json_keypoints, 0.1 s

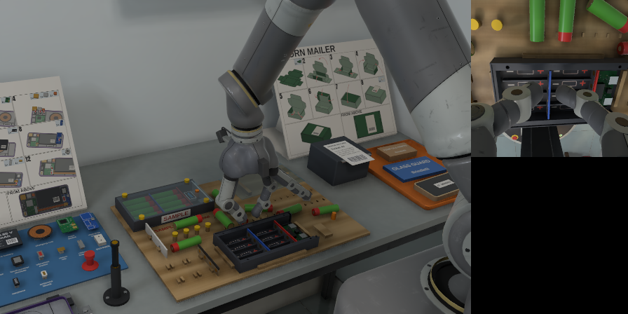R 539 54 85, 0 -13 -99, 2 -99 13, 13, tips 0 -19 176, 30 122 159, 0 17 178, -30 123 158. Camera -261 594 720, 75 -47 -47, -49 -87 7
{"arm": {"points": [538.8, 68.7, 203.7, 538.9, 69.9, 82.6, 539.7, 37.2, 86.8], "thumb": [0.0, -19.3, 175.9], "index": [30.3, 122.1, 159.4], "middle": [0.0, 16.9, 177.8], "ring": [-30.3, 123.4, 158.2]}}

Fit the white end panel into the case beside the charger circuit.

{"arm": {"points": [559.8, 124.8, 204.6, 559.9, 126.2, 83.5, 560.8, 93.3, 87.6], "thumb": [0.0, -19.1, 175.3], "index": [30.3, 125.4, 156.1], "middle": [0.0, 17.6, 177.7], "ring": [-30.3, 125.6, 156.4]}}
